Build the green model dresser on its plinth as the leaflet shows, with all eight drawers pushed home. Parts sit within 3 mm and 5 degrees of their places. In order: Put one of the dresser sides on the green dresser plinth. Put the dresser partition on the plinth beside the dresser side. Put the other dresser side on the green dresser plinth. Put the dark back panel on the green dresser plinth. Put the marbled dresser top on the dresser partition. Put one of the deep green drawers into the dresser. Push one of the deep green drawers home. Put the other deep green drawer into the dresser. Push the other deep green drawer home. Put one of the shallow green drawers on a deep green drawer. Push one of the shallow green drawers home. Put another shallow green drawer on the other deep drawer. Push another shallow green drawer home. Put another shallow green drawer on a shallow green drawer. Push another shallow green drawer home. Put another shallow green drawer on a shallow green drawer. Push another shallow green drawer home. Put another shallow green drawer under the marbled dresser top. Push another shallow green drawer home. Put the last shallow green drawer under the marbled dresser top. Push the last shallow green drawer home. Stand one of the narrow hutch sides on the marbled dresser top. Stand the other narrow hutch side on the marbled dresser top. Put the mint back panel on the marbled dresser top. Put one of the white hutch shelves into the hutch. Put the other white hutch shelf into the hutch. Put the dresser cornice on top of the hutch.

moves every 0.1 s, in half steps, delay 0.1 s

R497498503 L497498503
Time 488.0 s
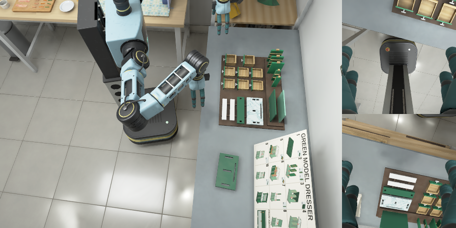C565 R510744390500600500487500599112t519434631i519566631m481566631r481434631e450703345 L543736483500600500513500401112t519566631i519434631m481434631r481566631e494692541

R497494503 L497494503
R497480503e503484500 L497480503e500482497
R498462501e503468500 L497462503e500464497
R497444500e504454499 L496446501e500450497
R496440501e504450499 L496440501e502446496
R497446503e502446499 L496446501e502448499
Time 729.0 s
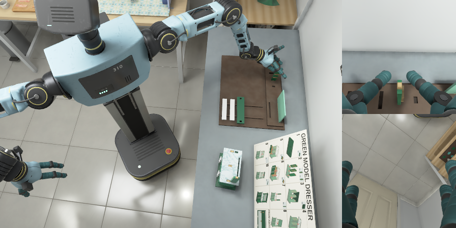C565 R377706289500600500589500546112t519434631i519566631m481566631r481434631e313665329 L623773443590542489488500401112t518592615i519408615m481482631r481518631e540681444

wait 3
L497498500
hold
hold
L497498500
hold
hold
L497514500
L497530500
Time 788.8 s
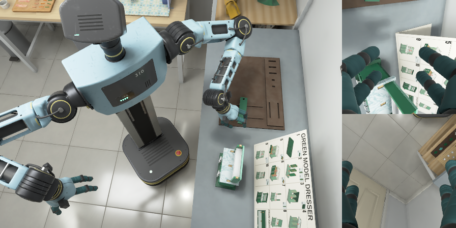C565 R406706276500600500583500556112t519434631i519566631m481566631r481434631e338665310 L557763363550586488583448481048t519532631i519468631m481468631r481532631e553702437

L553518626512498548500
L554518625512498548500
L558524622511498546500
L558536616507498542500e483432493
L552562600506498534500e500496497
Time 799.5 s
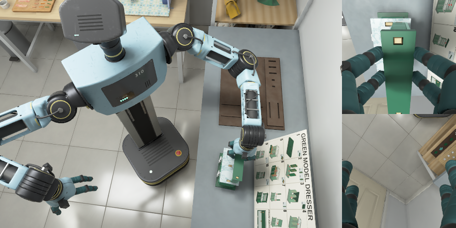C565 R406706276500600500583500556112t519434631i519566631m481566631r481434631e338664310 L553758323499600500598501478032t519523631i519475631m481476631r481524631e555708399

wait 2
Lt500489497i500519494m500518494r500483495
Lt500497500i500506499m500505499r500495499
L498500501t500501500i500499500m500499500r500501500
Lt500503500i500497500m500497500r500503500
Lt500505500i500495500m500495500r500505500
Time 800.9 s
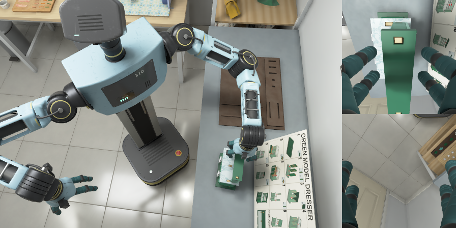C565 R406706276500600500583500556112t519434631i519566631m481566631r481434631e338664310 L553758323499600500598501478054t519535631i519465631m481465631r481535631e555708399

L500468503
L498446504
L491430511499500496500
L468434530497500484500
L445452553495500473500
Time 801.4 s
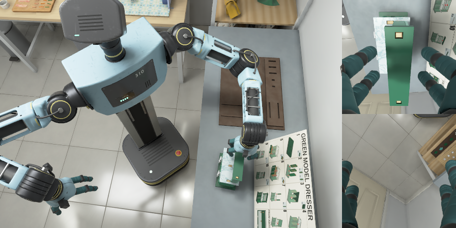C565 R406706276500600500583500556112t519434631i519566631m481566631r481434631e338664310 L553750323500600499598500478054t519535631i519465631m481465631r481535631e556706399

L428470570494500463500
L421480576493500458500e507488533
L419486578493500458500e510480523
L424490574493500461500e510474505
L436492560494498468500e508478491
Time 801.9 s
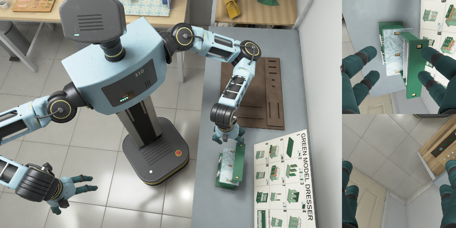C565 R406706277500600500583500556112t519434631i519566631m481566631r481434631e338664310 L540743336526596494594474479054t519535631i519465631m481465631r481535631e558703407

L453494546496498477500e507480483
L472496529e502490487
L487498516500500494500
hold
hold
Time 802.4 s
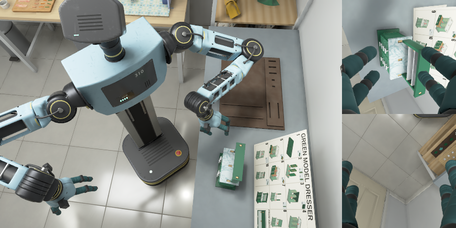C565 R406706276500600500583500556112t519434631i519566631m481566631r481434631e338664310 L531741345541591491589458481054t519535631i519465631m481465631r481535631e560700405

hold
hold
hold
L500502503
hold
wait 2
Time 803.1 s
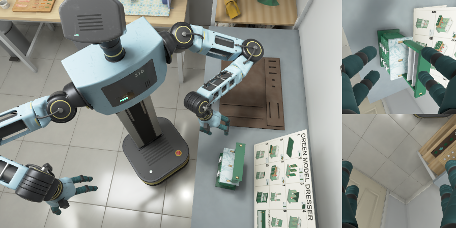C565 R406706276500600500583500556112t519434631i519566631m481566631r481434631e338664310 L531742345541591492589458481054t519535631i519465631m481465631r481535631e560700405

hold
hold
hold
hold
hold
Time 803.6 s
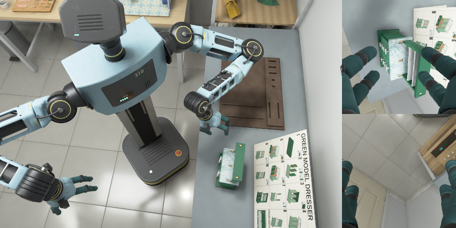C565 R406706276500600500583500556112t519434631i519566631m481566631r481434631e338664310 L531742345541591492589458481054t519535631i519465631m481465631r481535631e560700405

hold
hold
hold
hold
hold
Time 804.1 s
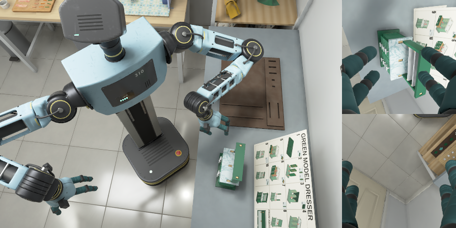C565 R406706276500600500583500556112t519434631i519566631m481566631r481434631e338664310 L531742345541591492589458481054t519535631i519465631m481465631r481535631e560700405

done
